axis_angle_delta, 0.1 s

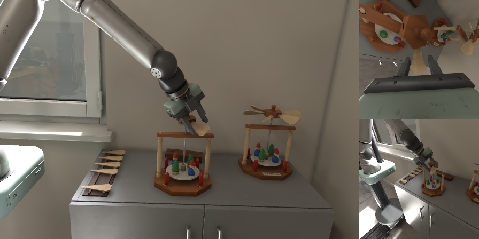R 624 139 230, 50 28 -82, 70 42 58, 45. Camera 522 -693 492, 5 96 -29, 100 -4 5

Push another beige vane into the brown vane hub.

position: -0.1 0.0 0.1
